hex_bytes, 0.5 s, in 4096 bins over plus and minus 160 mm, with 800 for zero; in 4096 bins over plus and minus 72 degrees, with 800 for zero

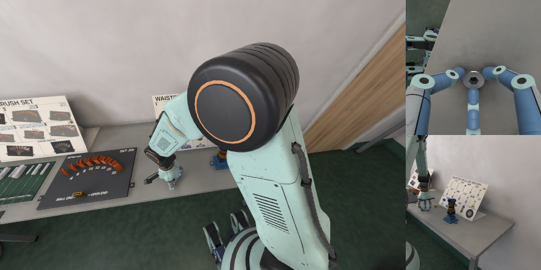R -138 619 248, 1 100 0, -14 0 99, 29, tips 0 -22 147, 20 12 147, -20 11 147. Base. Camera 634, 0 77 64, 100 0 0

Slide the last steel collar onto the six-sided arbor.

7FF8007BC800800800E9D8008467E87AD7E17D38547D47DA800800800
